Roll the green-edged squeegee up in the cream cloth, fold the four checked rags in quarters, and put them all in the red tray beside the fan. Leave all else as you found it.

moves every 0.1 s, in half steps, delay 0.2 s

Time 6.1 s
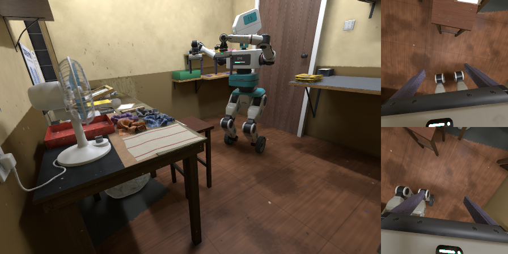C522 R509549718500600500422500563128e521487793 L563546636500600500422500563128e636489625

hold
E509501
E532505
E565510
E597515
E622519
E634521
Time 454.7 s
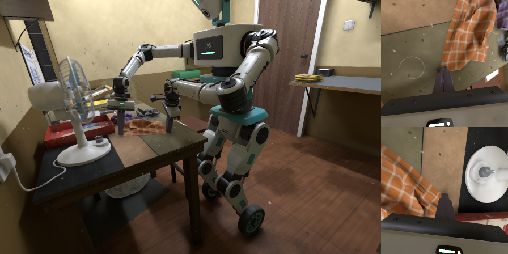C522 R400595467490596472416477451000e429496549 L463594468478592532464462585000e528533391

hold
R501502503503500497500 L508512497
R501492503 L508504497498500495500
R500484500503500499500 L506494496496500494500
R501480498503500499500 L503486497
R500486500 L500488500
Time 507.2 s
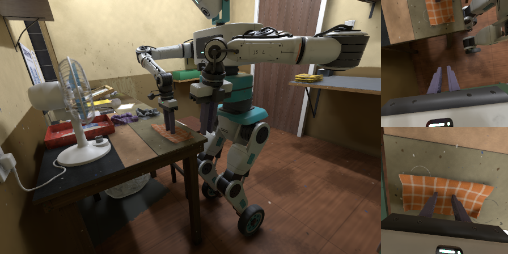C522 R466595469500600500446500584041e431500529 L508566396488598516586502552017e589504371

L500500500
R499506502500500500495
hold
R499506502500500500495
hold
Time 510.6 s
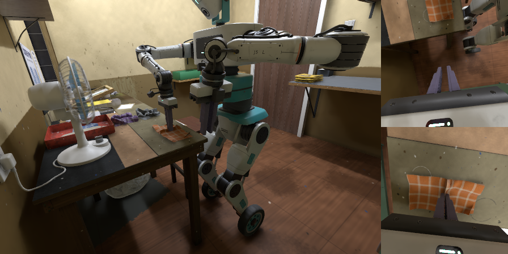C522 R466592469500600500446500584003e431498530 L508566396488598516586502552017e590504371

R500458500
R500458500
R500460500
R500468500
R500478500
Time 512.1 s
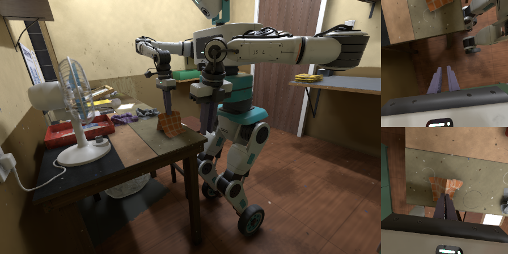C522 R466569470500600500446500584003e431487534 L508566396488598516586502552017e590504371

R497476518499484497500
R498490523500476496500
R498498527500472496500
R498498527498472495500
R496496526498472495500
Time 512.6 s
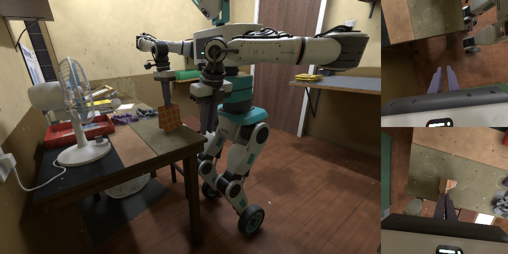C522 R466562474503600499435502576003e431483540 L508566396488598516586502552017e590505371

R496496526500472496500
R498496527500472494500
R498496527498472493500
R496498528498472495500
R497498529500472496500
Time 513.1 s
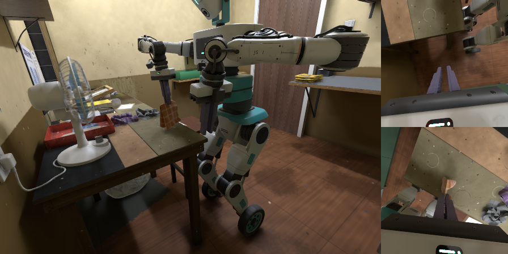C522 R465561482508600499417507556003e430485550 L508566396488598516586502552017e590505371

R498496527500472496500
R497496525498472495500
R496496526498472495500
R497496529500472496500
R502498533500472494500
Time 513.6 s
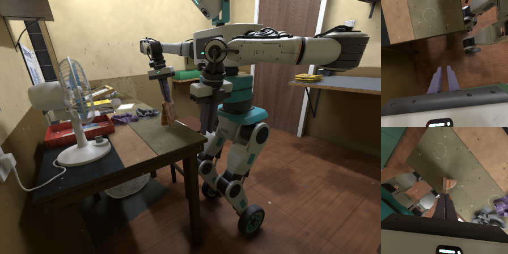C522 R464560489513599500406513531003e431487559 L508566396488598516586502552017e590505371

R505502536499472491500e507504537
R506502539499474491500
R508502540501474492500
R509502538502472490500
R509502538500472489500
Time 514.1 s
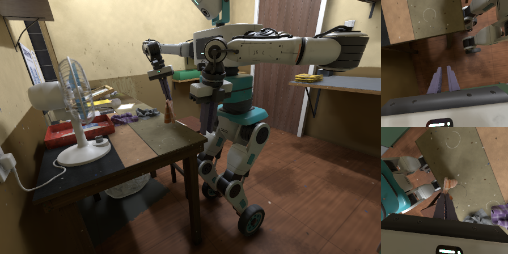C522 R465560499520598503402519506003e433489569 L508566396488598516586502552017e590505371

R508502540500474489500
R508502540501474492500
R506502539501472492500
R506502539502472490500
R508502540500474489500
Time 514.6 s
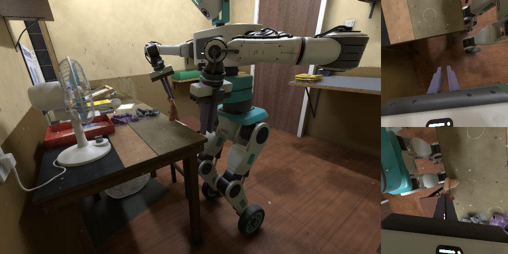C522 R468560510527596509406528481003e435492577 L508566396488598516586502552017e590505371

R508502542499474491500
R506502541501472492500
R506502539501474492500
R506502530501480492500
R503500520500486494500
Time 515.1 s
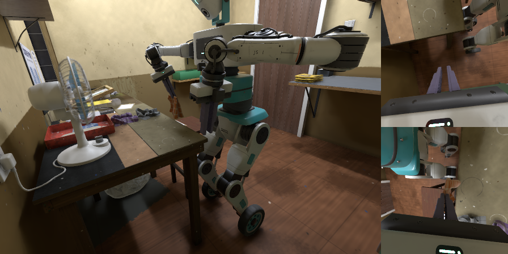C522 R470561521532593517417536458003e438494583 L508566396488598516586502552017e590505371

R501500509
R501500503500498500500
hold
hold
hold
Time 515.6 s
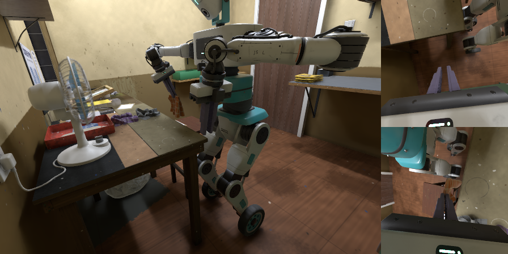C522 R470561525534592520422539451003e439495586 L508566396488598516586502552017e590505371

hold
hold
hold
hold
hold
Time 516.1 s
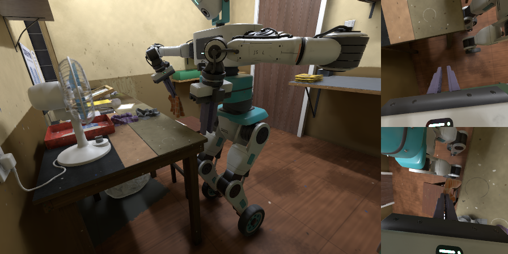C522 R470561525534592520422539451003e439495586 L508566396488598516586502552017e589505371

hold
hold
hold
hold
hold
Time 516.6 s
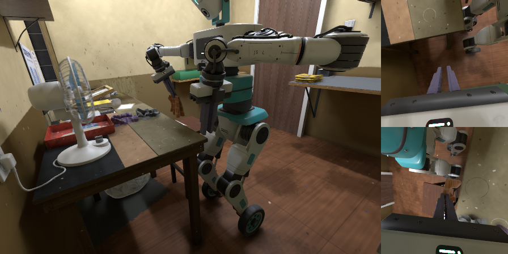C522 R470561525534592520422539451003e439495586 L508566396488598516586502552017e589505371

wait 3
R500512506500504500500
R499526513502512501500
R500538517504518501500
R501546520504520501500
R500550517502520501500e516508525
R498552512503518499500
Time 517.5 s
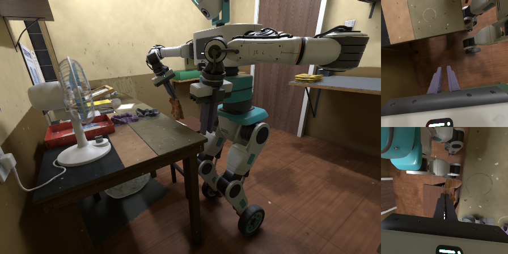C522 R470567527535592518417540460003e441497589 L508566396488598516586502552017e589505371

R493552506501514496500
R494552504502512494500
R491544496502508494500
R488532487501502496500
R486522482501498496500
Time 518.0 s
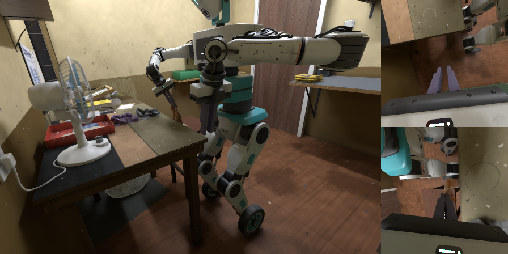C522 R469582530541590515414543473003e444501593 L508566396488598516586502552017e590505371

R484518481501498496500
R483516478501496496500
R483514478
R487512484501498498500
R492508488501498498500
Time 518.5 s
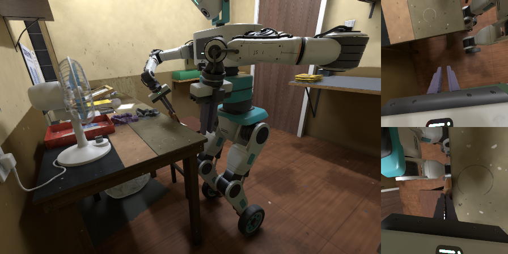C522 R465588525544588517416547472003e439504585 L508566396488598516586502552017e589505371

R494504493
hold
hold
hold
hold
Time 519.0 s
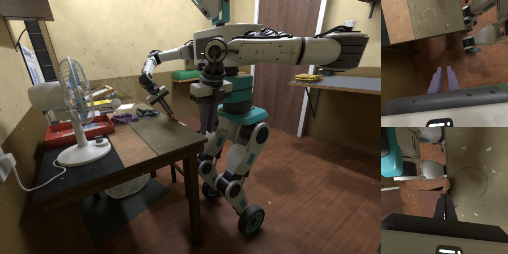C522 R463589523545588518417548471003e437505581 L508566396488598516586502552017e589505371

hold
hold
hold
hold
hold
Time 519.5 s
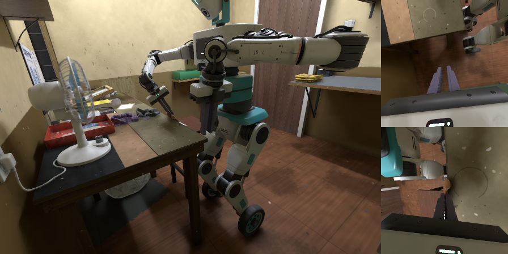C522 R463589523544588518417548471003e437505581 L508566396488598516586502552017e589505371

R497500497498498499500
R495502492498496499500
R491504486500494500500
R488504482500492500500
R488504482500490500500
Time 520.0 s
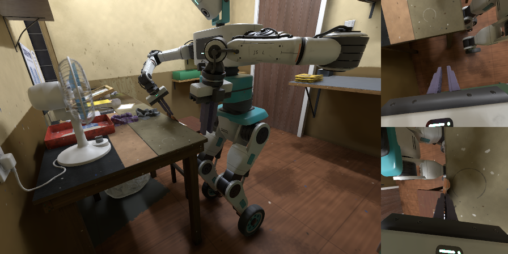C522 R462589521544588518418548469003e437505580 L508566396488598516586502552017e589505371

R487504484500490500500
R485502483498492499500
R485502483498492499500e492496477
R484502485500490500500
R482502486500490500500
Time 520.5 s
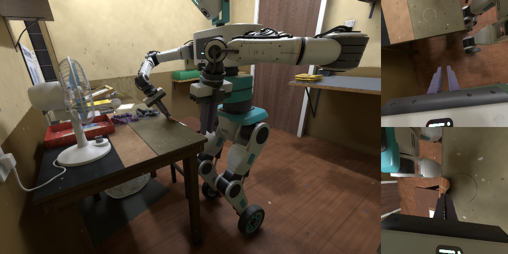C522 R458590517543588521421548462003e434506574 L508566396488598516586502552017e589505371

R482502486500490500500
R484502487500490500500
R487500489499492502500
R490500492497494501500
hold
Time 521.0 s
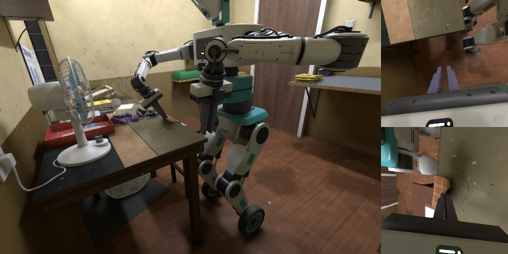C522 R454591513541588525425548455003e432506567 L508566396488598516586502552017e589505371

hold
hold
hold
hold
R500500500501498498500
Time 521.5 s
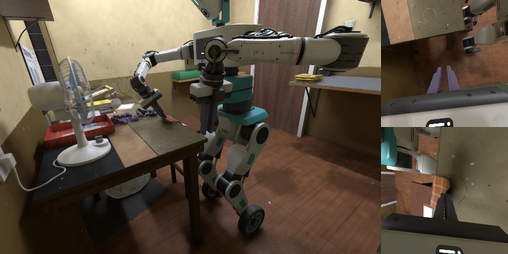C522 R453591512540588525425547453003e432506566 L508566396488598516586502552017e589505371

hold
hold
hold
hold
hold
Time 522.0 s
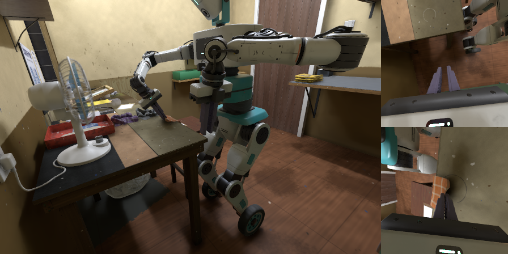C522 R453591512541588526426548453003e432506565 L508566396488598516586502552017e589505371

hold
R498500499
R493502497
R488502493
R484502492503500499500
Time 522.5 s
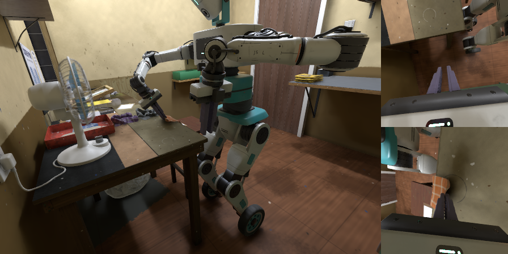C522 R453591512541588526426548453003e432506565 L508566396488598516586502552017e589505371

R482504491
R484504492501500498500
R485502494
R491502496
hold
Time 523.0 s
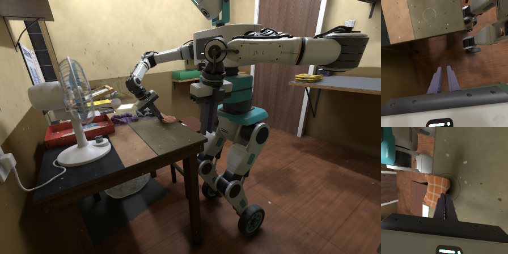C522 R448592510542587527427550453003e431507562 L508566396488598516586502552017e589505371

R500500500
hold
hold
hold
R500500500500500500513
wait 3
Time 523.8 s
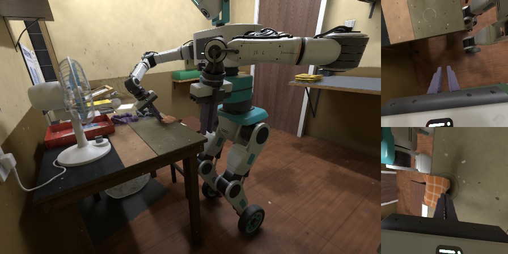C522 R448592510542587527427550453003e431507561 L508566396488598516586502552017e589505371

hold
hold
hold
hold
hold
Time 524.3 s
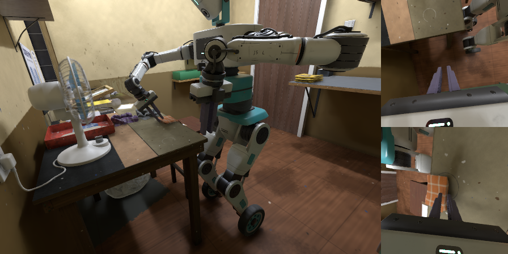C522 R448592510542587527427550453016e431507561 L508566396488598516586502552017e589505371

hold
R498500499
R494498498
R491498495
R487498491499500502500
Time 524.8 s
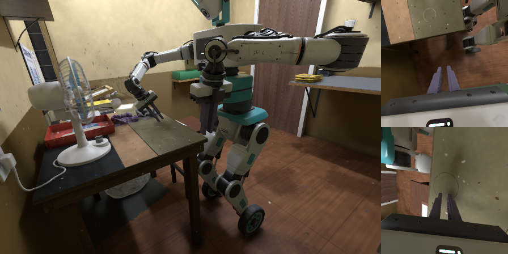C522 R447592510542587527427550453016e431507561 L508566396488598516586502552017e589505371

R482500486496500505500
R478500485496500505500
R478498485498500506500
R478498485498500506500e498490493
R477498487495500507500e497490490
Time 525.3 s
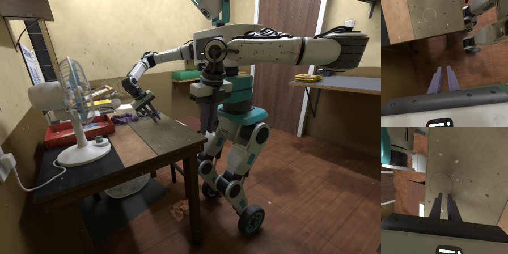C522 R443592507539588525425547453016e431507559 L508566396488598516586502552017e589505371

R477492487492500510500
R479482488489500517500
R478476489484500524500
R478474491484500524500
R481474493483498521500
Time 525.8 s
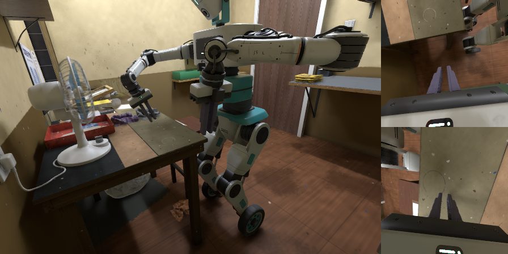C522 R437589503529594519421534450016e431504560 L508566396488598516586502552017e589505371

R484476496483496521500
R485476499481496521500
R487476499481496521500
R487476499481494521500
R486476497481494521500
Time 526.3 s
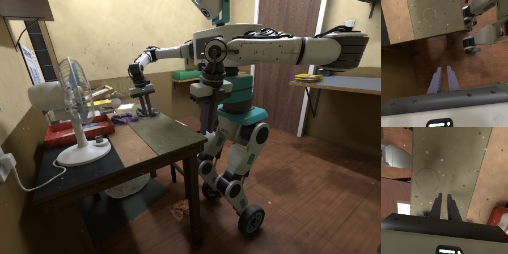C522 R432582502508600502418508444016e433499572 L508566396488598516586502552017e589505371

R488480498485496518500
R492484499489496513500
R496490500493498506500
hold
hold
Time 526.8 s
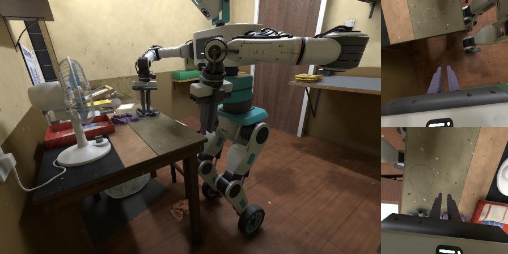C522 R429576501492599488421486441016e438498583 L508566396488598516586502552017e590505371

hold
B496500500
B485500500
B471500500
B458500501
B448500501
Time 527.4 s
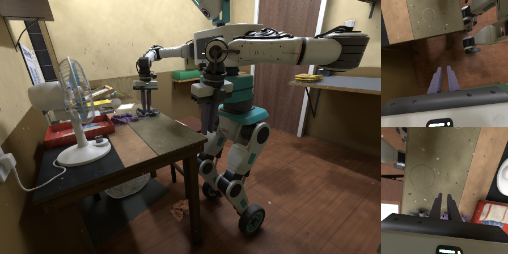C522 R431576503492599488420487441016e440498585 L510566397488598516586502552017e592505372

B442500501
B441500500
B444500500
B450500501
B459500501
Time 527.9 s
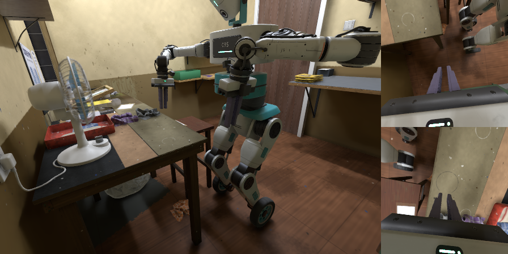C522 R455576518492599488421486441016e464498600 L534566412488598516586502552017e616505387

B471500500
B486500500
hold
hold
hold
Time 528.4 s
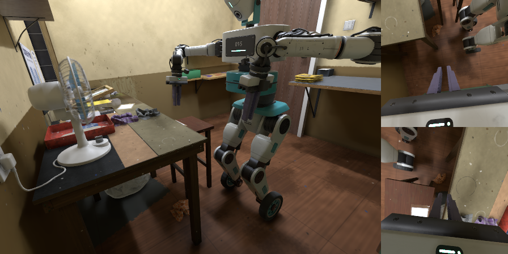C522 R472576528491599488421486441016e481498610 L551565423488598516585502552017e633505398

hold
hold
hold
R519508495502494501500
R539516489503488499500
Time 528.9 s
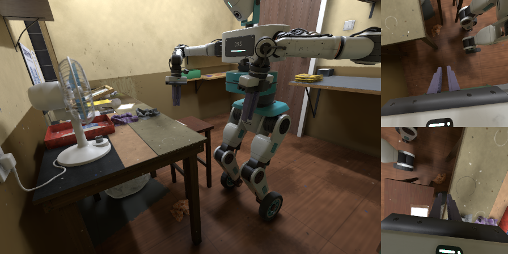C522 R471576528492599488421486441016e480498610 L550566422488598516585502552017e632505397

R559524482505484498500
R573530479507480498500
R580534477507476498500
R577536479507476498500
R564546480505476498500
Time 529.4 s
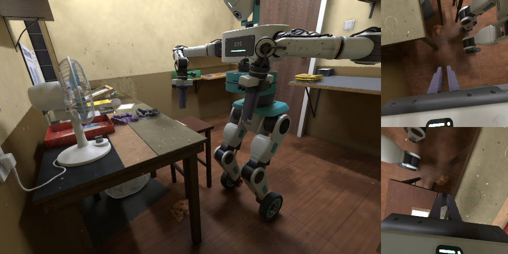C522 R483581524494599491428489431016e477500603 L550566423488598516585502552017e632505398

R552560482505474498500
R545570483505472498500e492532443
R543576484506472496500e496536445
R539576483506472496500e500540446
R536576484505474498500e503542448
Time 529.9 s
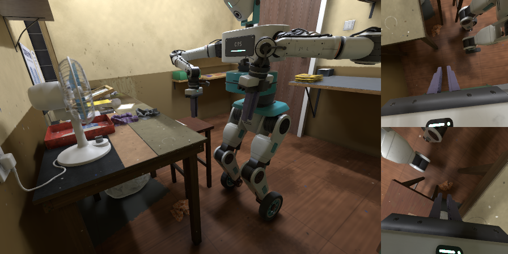C522 R500596519497600496447495415016e473508588 L550566423488598516585502552017e632505398

R531578486503478499500e507542455
R523580492501482498500
R512582496501488498500
R507584498500494500500
R505586498
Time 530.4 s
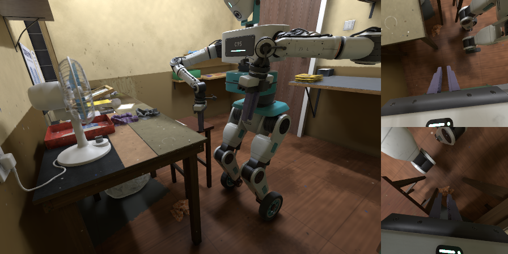C522 R509617515500600500468500405016e475519574 L551566423488598516585502552017e632505398

R505586498497496501500
R504584500
R503584499500498500500
R503586499
R500586500e528542479
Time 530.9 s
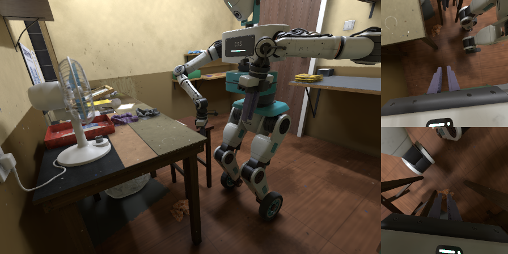C522 R511641515500600500472500404016e480533570 L550566423488598516585502552017e632505398

R500586500e531542480
R500582500e533542481
R500564500
R498544499
R499522497
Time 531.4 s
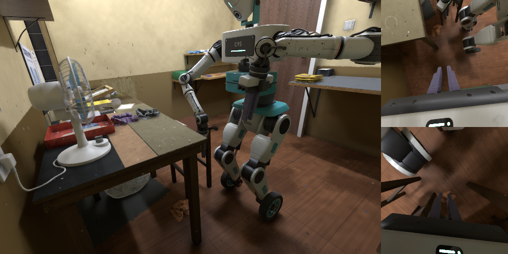C522 R511665515500600501472501404016e489545563 L550566422488598516585502552017e632505398

R500506500
hold
hold
hold
R498500499
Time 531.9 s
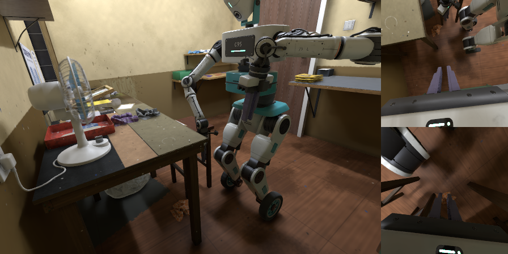C522 R511671515500600500472500404016e492549562 L550566422488598516585502552017e632505398

R495500496 B498500500
R490500492 B495500500
R485498490 B491500500
R481498488 B489500500
R478500485 B487500500
R476500484 B486500500
